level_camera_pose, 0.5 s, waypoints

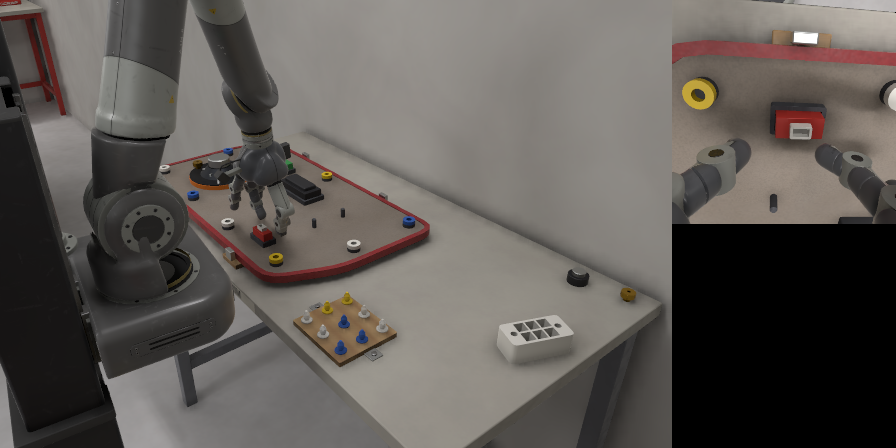R -148 571 1064, 5 99 10, -61 -6 79, 55, tips 0 -40 175, 30 102 173, 0 37 178, -30 101 173. Base. Camera 1516, -1 48 87, 100 2 0
R463643516505599510439494579055t500500500i500500500m500500500r500500500 B500500500

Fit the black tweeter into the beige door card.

R509642506507599511440496580064t500495500i500523483m500505500r500523484
